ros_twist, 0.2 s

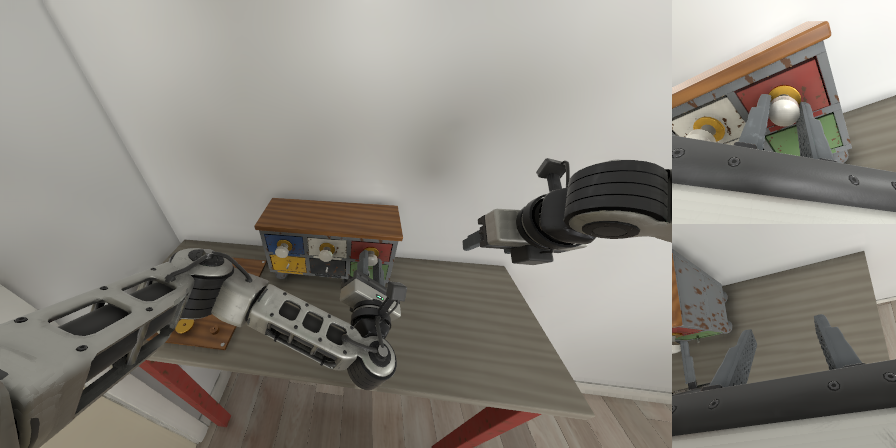R 472 -216 236, 56 2 -83, 5 -100 0, 62. L 484 -7 147, 100 4 0, 3 -80 -60, 29. Base. Camera 125 14 527, 78 12 -62, 16 -99 0

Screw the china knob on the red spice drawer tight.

right_twist: {linear: {x: 0.000, y: 0.000, z: 0.000}, angular: {x: 0.00, y: 0.00, z: 0.00}}
right_gripper: {position: 0.062}
left_twist: {linear: {x: -0.001, y: 0.002, z: 0.000}, angular: {x: 2.19, y: 0.10, z: 0.00}}
left_gripper: {position: 0.024}
cmd_vel: {linear: {x: 0.000, y: 0.000}, angular: {z: 0.00}}
